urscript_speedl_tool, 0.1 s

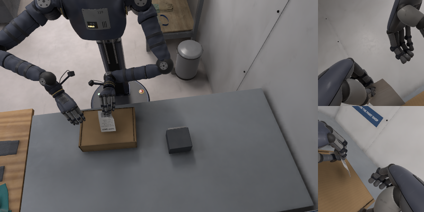R -365 1015 514, 25 93 -25, 61 -36 -71, 57, tips 14 11 124, 21 82 125, 4 83 125, -13 83 121, -27 86 109. L -245 1019 538, 7 42 -90, 1 91 42, 0, tips 11 -43 123, 17 -52 124, 3 -53 126, -11 -45 119, -27 -50 110. Base. Camera 1196, 2 87 49, 100 -3 0

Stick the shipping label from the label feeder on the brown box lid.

speedl(in_tool([0.000, 0.000, 0.000, 0.00, 0.00, 0.00]), a=5) # right
rq_move(104) # right
set_thumb([0.000, 0.000, 0.000]) # right
set_index([0.000, 0.000, 0.000]) # right
set_middle([0.000, 0.000, 0.000]) # right
set_ring([0.000, 0.000, 0.000]) # right
set_little([0.000, 0.000, 0.000]) # right
speedl(in_tool([0.002, 0.000, 0.043, 0.03, 0.04, 0.10]), a=5) # left
rq_move(254) # left
set_thumb([0.000, 0.000, 0.000]) # left
set_index([0.000, 0.000, 0.000]) # left
set_middle([0.000, 0.000, 0.000]) # left
set_ring([0.000, 0.000, 0.000]) # left
set_little([0.000, 0.000, 0.000]) # left
set_base([0.000, 0.000, 0.00])
